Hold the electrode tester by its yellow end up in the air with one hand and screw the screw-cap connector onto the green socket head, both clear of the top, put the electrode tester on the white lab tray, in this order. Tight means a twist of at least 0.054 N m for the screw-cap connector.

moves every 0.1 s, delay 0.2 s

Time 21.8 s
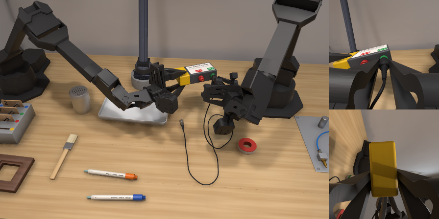C542 R520629430584503555494401514032 L539623421476517596586549513015

L502495501481513569500
L502495501481513569500
L503495501481513570500
L503495501481513570500
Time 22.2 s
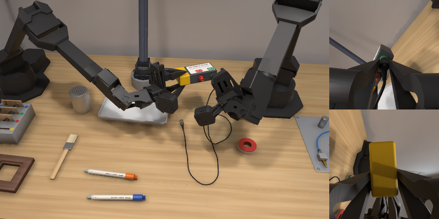C542 R520629430584503555494401514032 L539623421476517596532594492015

L503495501481513569500
L503496501482512565500
L503496501487508546500
L503496501492504524500
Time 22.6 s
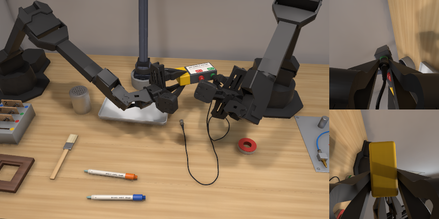C542 R520629430584503555495401513032 L539623421476517596443577472015

hold
hold
L502496500498500502500
hold
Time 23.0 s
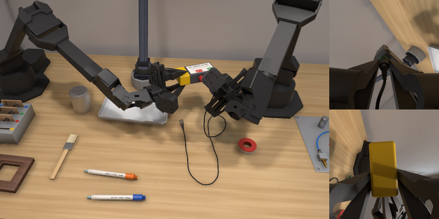C542 R521629430584503555495401513032 L539623422476517596428563471015

hold
L502496500498500502511
hold
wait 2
L501495501501498489500
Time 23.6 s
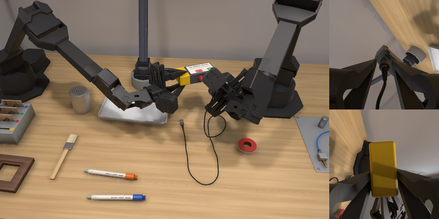C542 R520629430584503555495401513032 L540623422476517596428563471026

L501495501507494467500
L501495501512490447500
L501495500515488437500
L501495500515488434500
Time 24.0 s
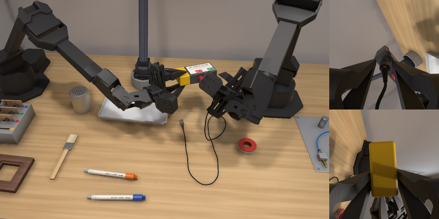C542 R520629429584503555495401513032 L540623422476517596454585473026

L501495500516488434500
L501494500516488433500
L500494500516488433500
L500495500516488433500
